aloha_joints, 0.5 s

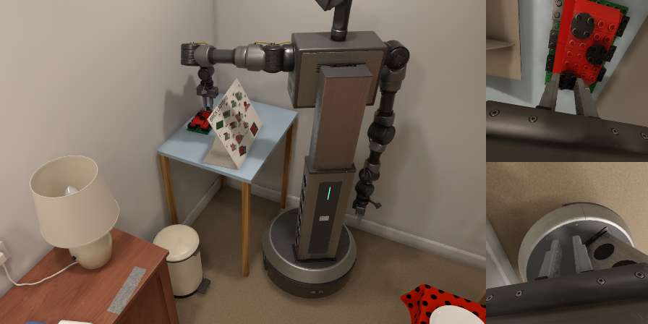R joints -3 7 -122 23 -2 -15 58, -71 -234 451, -16 0 -99, -89 43 14, 20. L joints 78 71 -106 91 -63 -4 85, 416 558 900, 0 0 -100, 41 91 0, 24. Torso joints 848. Base. Camera -1472 482 2042, 77 -5 -63, -6 -100 0
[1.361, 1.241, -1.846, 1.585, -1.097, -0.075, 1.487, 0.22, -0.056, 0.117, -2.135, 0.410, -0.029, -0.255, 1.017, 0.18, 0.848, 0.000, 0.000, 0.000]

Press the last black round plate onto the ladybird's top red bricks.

[1.352, 1.268, -1.846, 1.579, -1.089, -0.063, 1.464, 0.12, -0.057, 0.117, -2.136, 0.409, -0.028, -0.255, 1.017, 0.18, 0.848, 0.000, 0.000, 0.000]
